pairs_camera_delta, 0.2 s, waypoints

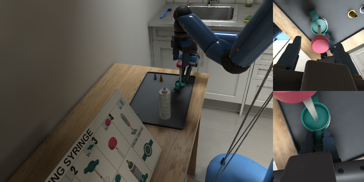R 252 -68 1205, -24 97 9, -84 -25 48, 21. L 212 -146 1092, 7 80 59, -40 -52 76, 67. Base. Camera 696, -9 -81 -58

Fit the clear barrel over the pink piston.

R: position x=+0 y=+1 z=+1 rotation rx=+0.3 ry=+0.1 rz=-0.1 grip=-21 | L: position x=-21 y=+10 z=-41 rotation rx=+2.2 ry=+6.9 rz=+9.2 | base forward=+0 left=+0 turn_left=+0.0
